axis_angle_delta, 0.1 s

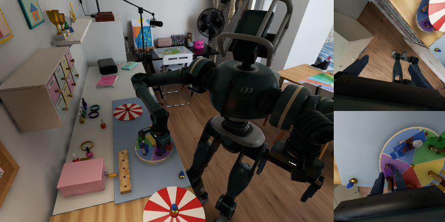R 381 -173 69, 0 0 -100, -21 -98 0, 28. L 344 303 268, 0 0 -100, 0 -100 0, 110. Base. Camera 795 296 744, -57 -58 -58, -71 70 -1

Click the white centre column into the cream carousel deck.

right position: 0.0 0.0 0.2; rotation: 0.33 0.94 0.08 0.1
left position: 0.0 0.0 0.0
base: 0.0 0.0 0.0
